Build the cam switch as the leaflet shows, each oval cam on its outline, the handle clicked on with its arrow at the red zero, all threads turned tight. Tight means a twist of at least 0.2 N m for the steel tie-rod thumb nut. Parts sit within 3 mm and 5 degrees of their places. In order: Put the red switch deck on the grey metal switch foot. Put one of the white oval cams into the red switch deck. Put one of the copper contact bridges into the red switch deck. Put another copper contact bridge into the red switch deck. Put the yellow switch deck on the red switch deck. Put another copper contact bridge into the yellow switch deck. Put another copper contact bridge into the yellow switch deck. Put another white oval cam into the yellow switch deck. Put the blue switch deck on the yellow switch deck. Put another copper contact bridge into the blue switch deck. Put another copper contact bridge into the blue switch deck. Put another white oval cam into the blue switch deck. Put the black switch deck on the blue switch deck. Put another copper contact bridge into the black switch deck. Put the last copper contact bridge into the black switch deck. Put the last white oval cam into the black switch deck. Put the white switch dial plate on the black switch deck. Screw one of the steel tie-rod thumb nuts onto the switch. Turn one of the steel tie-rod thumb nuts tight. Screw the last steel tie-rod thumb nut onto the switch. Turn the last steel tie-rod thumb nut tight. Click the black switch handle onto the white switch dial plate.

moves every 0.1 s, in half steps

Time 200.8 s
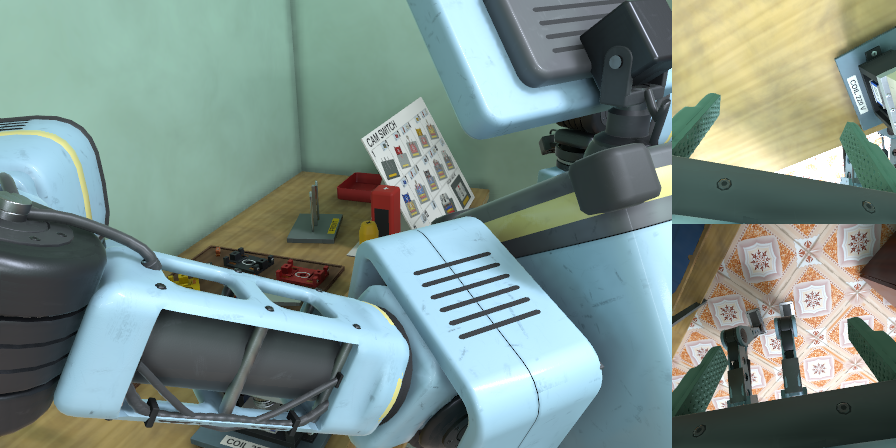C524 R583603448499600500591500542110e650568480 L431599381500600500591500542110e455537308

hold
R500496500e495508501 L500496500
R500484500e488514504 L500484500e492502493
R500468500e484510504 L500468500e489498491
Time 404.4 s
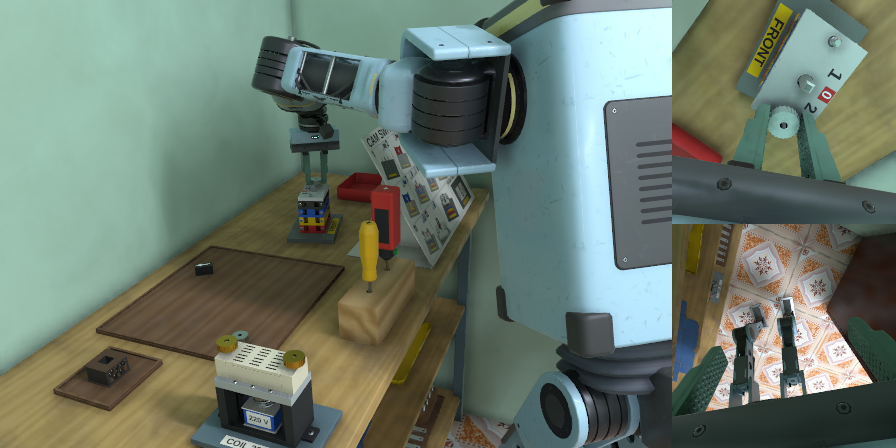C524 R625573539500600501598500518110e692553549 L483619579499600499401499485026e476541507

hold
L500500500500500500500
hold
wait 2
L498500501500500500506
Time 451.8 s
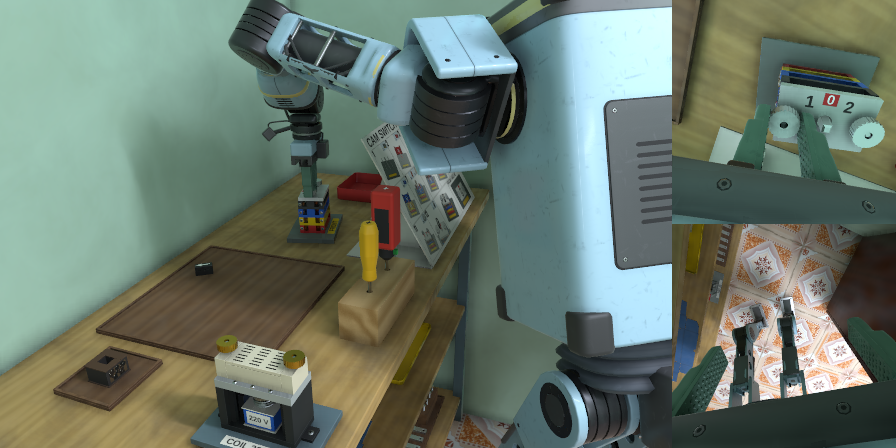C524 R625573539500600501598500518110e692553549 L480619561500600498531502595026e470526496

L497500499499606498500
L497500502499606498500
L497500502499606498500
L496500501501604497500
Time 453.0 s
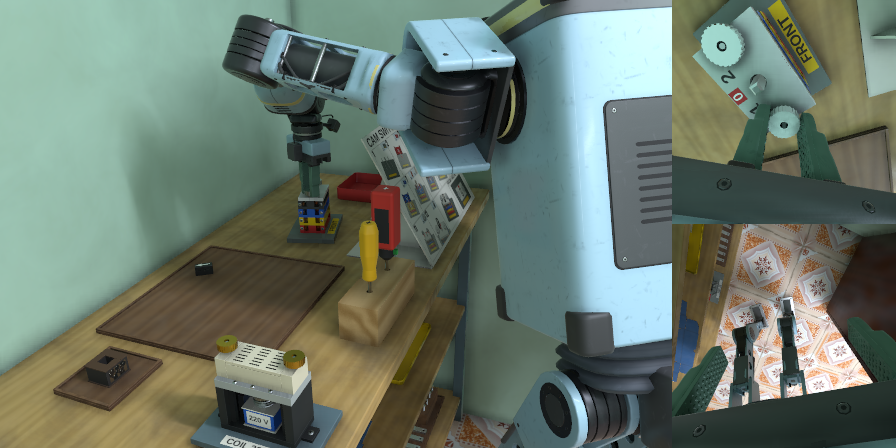C524 R625573539500600501598500518110e692552549 L481619561499600498548498412026e467532494

L497500499498606497500
L497500499498604497500
L497500499499604498500
L497502499499606498500
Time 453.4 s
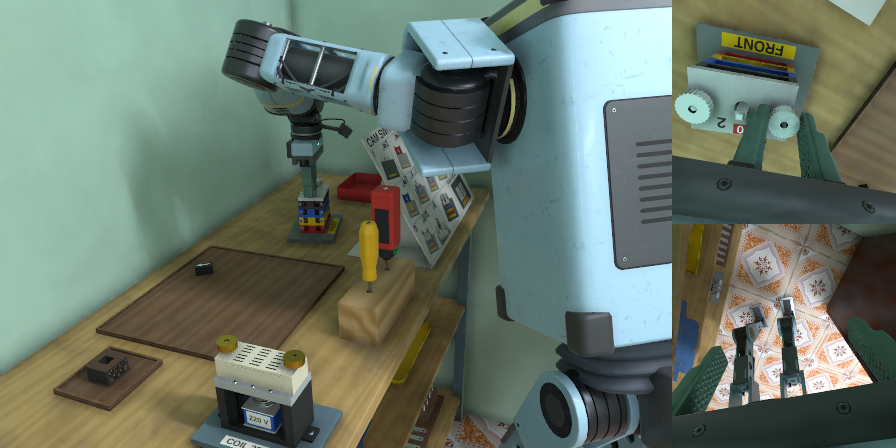C524 R625573539500600501598500518110e692552549 L481619561499600498472497404026e467533493

L497502499499604498500
L497502499501602497500
L497502499501602497500e499498498
L497502499499596498500
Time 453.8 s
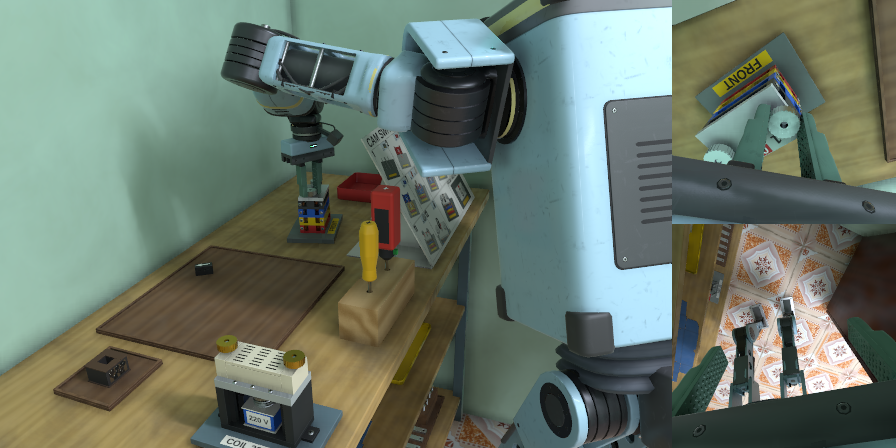C524 R625573539500600501598500518110e692553549 L481619561500600498413499451026e466534493

L497500499500560500500
L497500499500522500500
hold
hold
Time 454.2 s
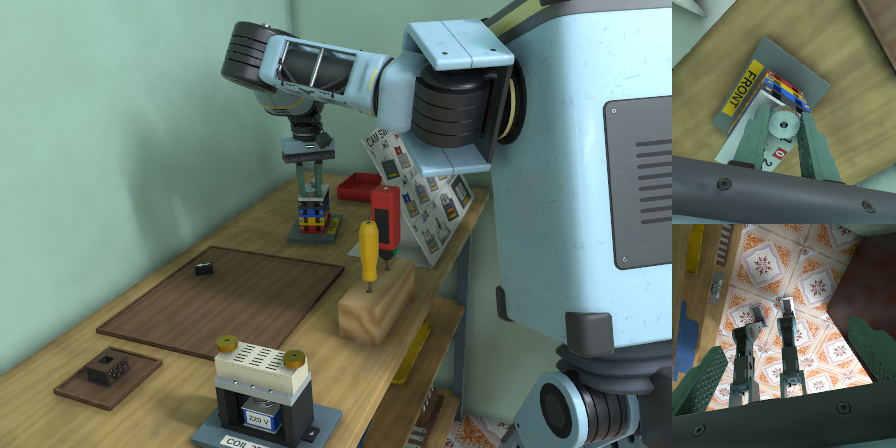C524 R625573539500600501598500518110e692553549 L481619561500600498403499476026e466534493

L497500499500500500510
L497500499500500500507
hold
hold
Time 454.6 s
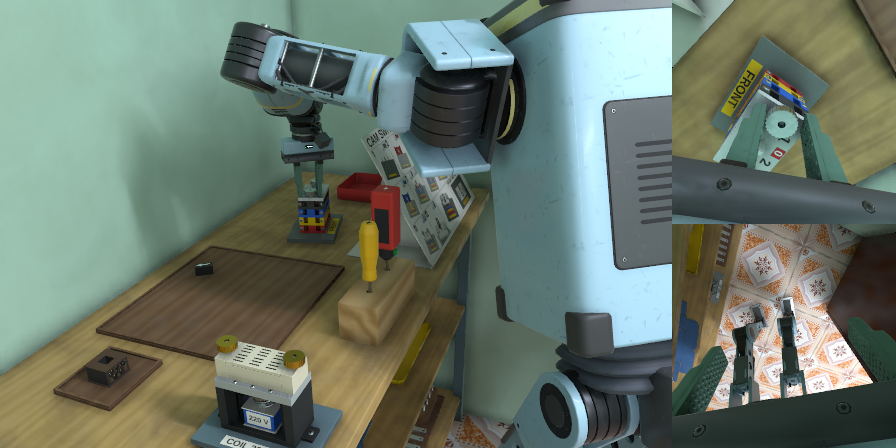C524 R625573539500600501598500518110e692553549 L480619561500600498403499476033e466534493

L501500502500492500500
L501500502498454501500
L500500500499412503500
L500500500502392503500
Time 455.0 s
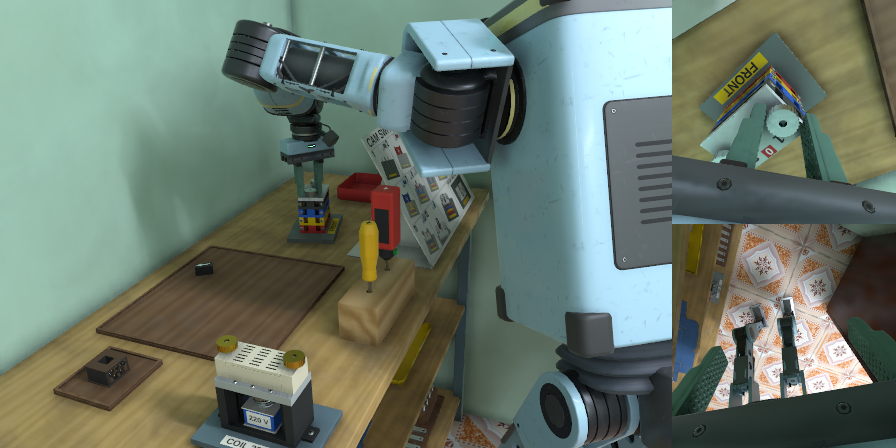C524 R625573539500600501598500518110e692553549 L480619561499600497416498446033e467533494

L500500500501388502500
L500500500499388503500
L500500500499388503500
L500500500501390502500
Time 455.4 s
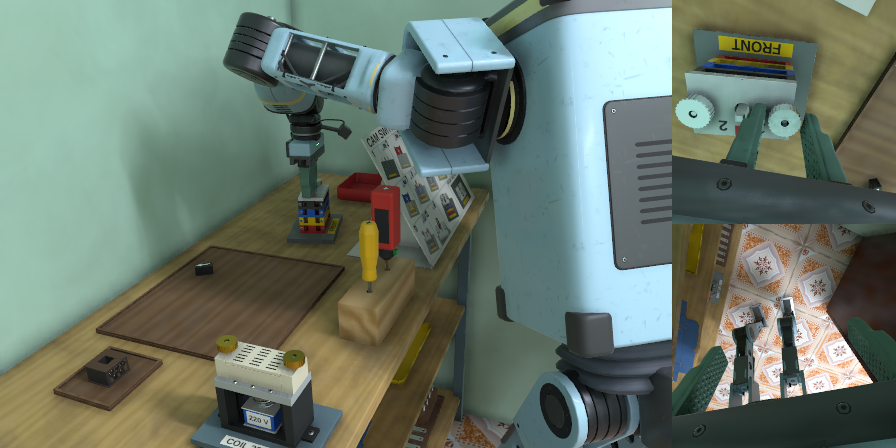C524 R625573539500600501598500518110e692553549 L480619561500600497484497401033e468531495

L500500500502388503500e502496503
L500500500499390503500
L500500500499388503500
L500500500501388502500
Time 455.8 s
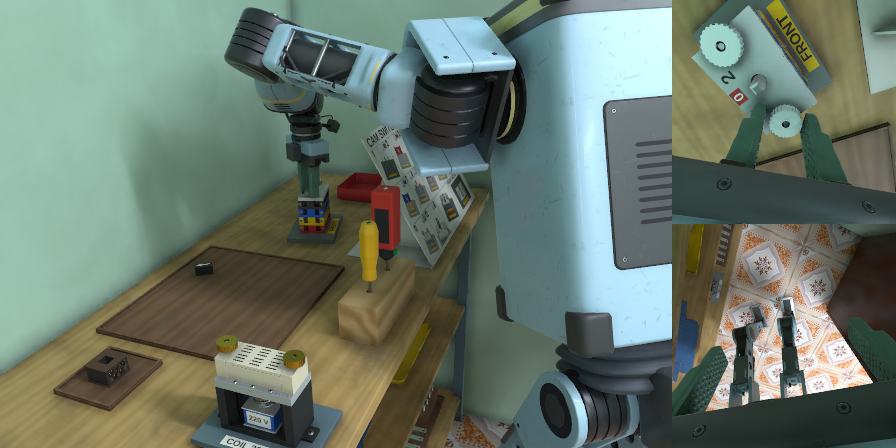C524 R625573539500600501598500518110e692553549 L480619561499600497563498422033e469529495

L500500500501390502500
L500500500499388503500
L501498502501388504500
L502500499501388502500
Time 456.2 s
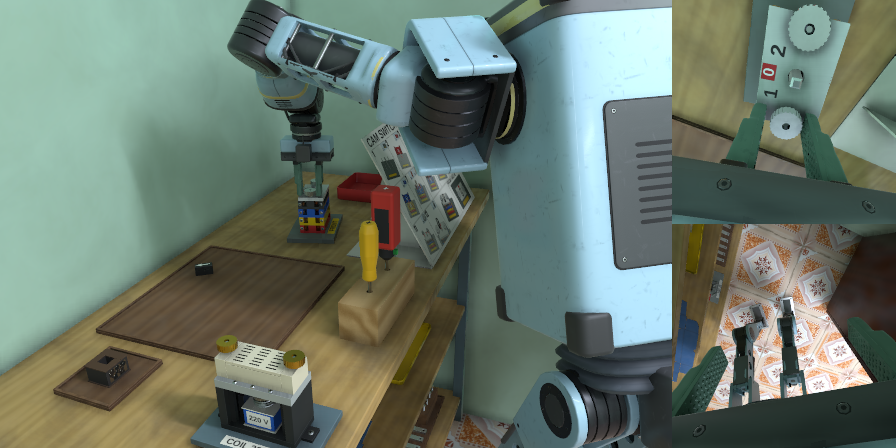C524 R625573539500600501598500518110e692553549 L480619561499600497600501493033e470526497

L500500500501388502500
L500500500501388502500
L500500500499388503500
L500500500499388503500
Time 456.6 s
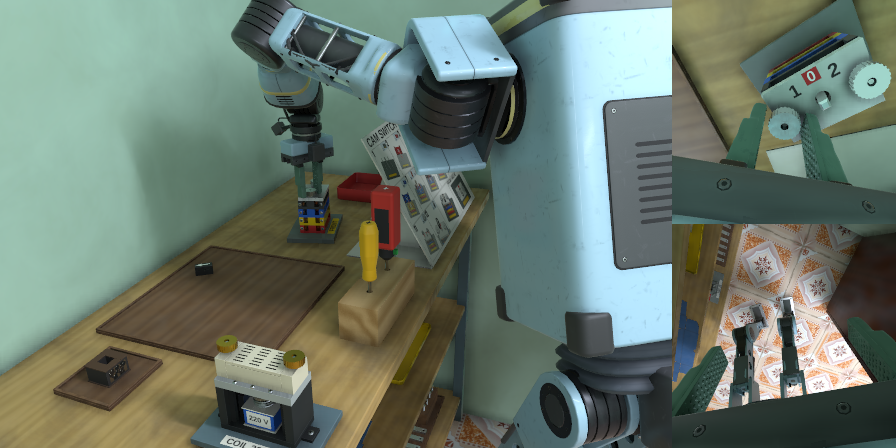C524 R625573539500600501598500518110e692553549 L480619561500600497572502569033e472523498

L500500500501388504500
L500500500502390503500
L500500500501390502500
L500500500501388502500
